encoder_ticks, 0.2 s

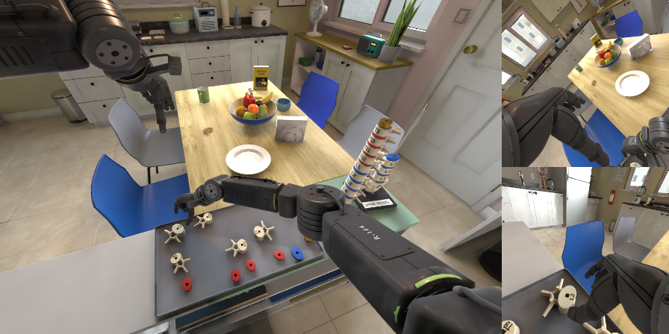R joints 63 1 -91 54 96 -30 9, 531 170 70, -34 41 -85, 77 64 0, 37, tips 13 5 104, 12 73 105, 5 36 62, -8 34 55, -18 32 50. L joints 132 35 -115 101 90 -67 65, 556 121 434, 0 0 -100, -100 0 0, 81, tips 13 10 103, 18 -89 104, 3 -90 105, -11 -90 102, -24 -88 86. Torso joints 739. Base. Head -8 44. Camera 136 -10 663, 71 -10 -70, -14 -99 0
2766,2059,1011,2661,3136,1704,2154,37,13,5,104,12,73,105,5,36,62,-8,34,55,-18,32,50,3552,2445,737,3198,3071,1282,2790,81,13,10,103,18,-89,104,3,-90,105,-11,-90,102,-24,-88,86,739,0,0,2048,1957,2548

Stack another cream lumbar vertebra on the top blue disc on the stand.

2745,2028,979,2634,3131,1750,2171,37,13,6,104,12,74,105,5,36,62,-8,34,55,-18,32,50,3552,2446,737,3198,3071,1282,2790,81,13,10,103,18,-89,104,3,-90,105,-11,-90,102,-24,-88,86,739,0,0,2048,1956,2548
